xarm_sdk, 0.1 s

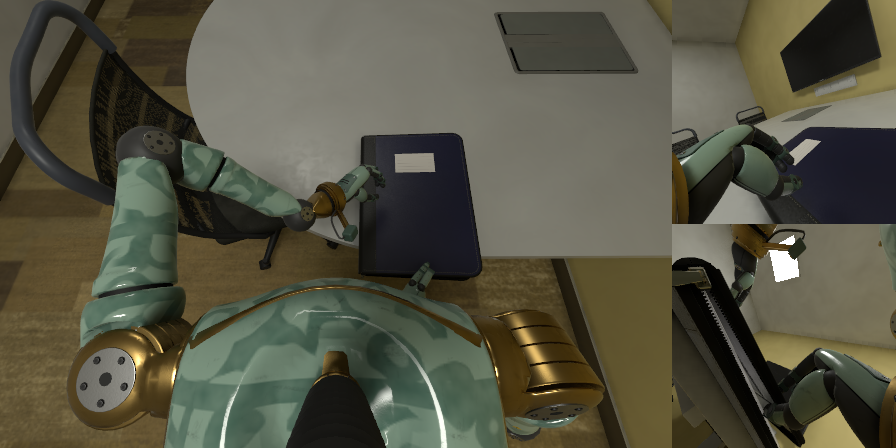R 214 -190 42, 76 -57 -31, 34 -6 94, 8, tips 13 20 104, 14 45 106, 6 37 62. L 377 -92 89, 12 -63 -77, -85 34 -41, 15, tips 13 -26 105, 18 -53 106, 4 -53 105. Camera 109 -1 578, 36 0 -93, 0 -100 0
right.set_servo_cartesian([213.9, -189.6, 41.6, 108.4, 8.7, 56.2])
right.set_gripper_position(85)
right.move_thumb(12.8, 20.4, 104.3)
right.move_index(13.6, 45.1, 105.9)
right.move_middle(5.5, 37.0, 62.1)
left.set_servo_cartesian([376.6, -92.0, 88.7, -151.8, -29.5, -126.5])
left.set_gripper_position(156)
left.move_thumb(12.7, -25.7, 104.7)
left.move_index(17.7, -53.2, 105.6)
left.move_middle(3.5, -52.9, 105.3)

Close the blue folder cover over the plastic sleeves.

right.set_servo_cartesian([224.3, -190.4, 42.2, 108.3, 8.8, 56.2])
right.set_gripper_position(0)
right.move_thumb(13.3, 31.9, 102.3)
right.move_index(15.1, 37.1, 102.4)
right.move_middle(5.5, 37.0, 60.1)
left.set_servo_cartesian([377.4, -92.7, 73.1, -151.8, -29.5, -126.4])
left.move_thumb(12.8, -25.7, 104.7)
left.move_index(17.7, -53.1, 105.2)
left.move_middle(3.6, -52.9, 105.4)
